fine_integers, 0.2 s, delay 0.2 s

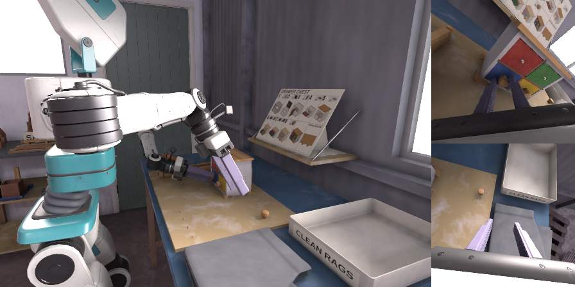R 451 -363 183, 45 -14 -88, 0 -99 15, 55. L 523 66 52, 91 -31 -29, 0 -68 73, 33. Base. Camera 167 -932 448, 35 91 -22, 93 -36 0
45074,-36262,18267,29102,542,6944,5450,52295,6579,5207,20215,5624,12835,3260,0,0,0

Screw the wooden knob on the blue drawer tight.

45060,-36288,18229,29093,536,6937,5450,52221,6427,5253,20040,5637,12712,2060,-5,-1,0
